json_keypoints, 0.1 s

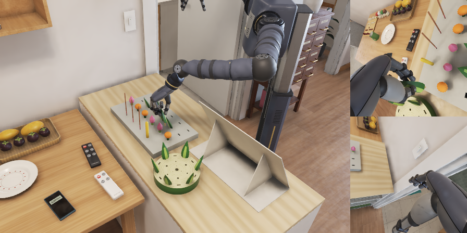R 402 -181 455, 0 0 -100, 100 0 0, 96, tips 15 -12 123, 21 106 124, 4 106 125, -13 107 122, -28 104 102. L 517 454 202, -13 16 -98, -99 0 14, 6, tips 16 -36 124, 24 -57 125, 6 -57 125, -10 -41 61, -22 -40 55. Base. Camera 411 1485 959, 4 -80 -60, -100 -6 2
{"right": {"points": [401.6, -181.1, 575.4, 343.6, -180.9, 455.4, 459.6, -180.9, 455.4], "thumb": [14.9, -12.0, 123.1], "index": [21.1, 105.7, 124.2], "middle": [3.9, 106.2, 125.3], "ring": [-12.5, 106.7, 121.6], "little": [-28.2, 104.4, 102.2]}, "left": {"points": [532.5, 435.2, 319.0, 503.6, 454.2, 203.3, 529.4, 454.2, 199.8], "thumb": [15.7, -36.1, 123.9], "index": [23.8, -56.8, 125.2], "middle": [6.5, -57.4, 124.8], "ring": [-9.8, -41.1, 61.0], "little": [-21.6, -40.2, 55.1]}, "base": [0.0, 0.0, 0.000]}

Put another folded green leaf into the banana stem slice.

{"right": {"points": [402.1, -180.6, 575.3, 344.1, -180.6, 455.3, 460.1, -180.7, 455.3]}, "left": {"points": [533.3, 490.1, 325.8, 511.1, 514.4, 209.9, 532.5, 509.7, 206.9], "thumb": [15.6, -38.7, 123.1], "index": [23.4, -55.5, 124.3], "middle": [6.3, -56.7, 124.7], "ring": [-9.9, -41.2, 61.1], "little": [-21.3, -40.1, 55.1]}}
